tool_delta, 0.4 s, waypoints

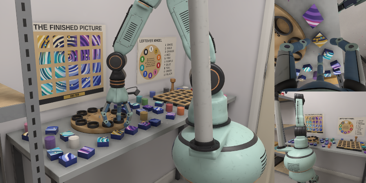R -73 376 946, 1 100 0, -4 0 -100, 62, tips 0 -39 146, 34 19 147, -34 19 146. Base. Camera 1297, 1 25 97, 100 -2 0

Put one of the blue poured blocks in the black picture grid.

R496502534500500500499t500500500i500500500m500500500
